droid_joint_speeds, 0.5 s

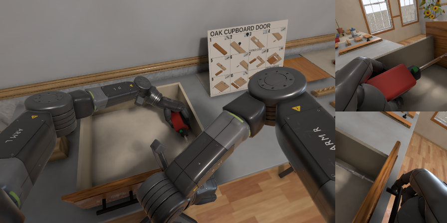R joints 88 -2 -113 130 -103 115 29, 245 -56 74, 21 6 -98, 36 -93 2, 57, tips 14 -5 124, 15 90 125, 7 45 63, -11 43 56, -22 42 51. L joints 72 20 -96 56 -28 64 109, 461 -12 41, -45 -37 -81, -11 93 -36, 15, tips 21 -32 123, 24 -74 126, 5 -49 112, -10 -37 102, -21 -40 100. Torso joints 295. Base. Head 5 48. Camera 90 8 581, 64 6 -77, 9 -100 0

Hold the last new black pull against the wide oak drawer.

[0.00, 0.00, 0.01, 0.00, 0.00, 0.00, -0.01, 0.56, 0.003, 0.000, 0.000, 0.000, 0.000, 0.000, 0.000, 0.000, 0.000, 0.000, 0.000, 0.000, 0.000, 0.000, 0.000, 0.00, 0.05, -0.01, 0.14, -0.01, -0.09, 0.03, 0.99, 0.000, 0.000, 0.000, 0.000, 0.000, 0.000, 0.000, 0.000, 0.000, 0.000, 0.000, 0.000, 0.000, 0.000, 0.000, 0.000, 0.000, 0.000, 0.000, 0.00, 0.00]
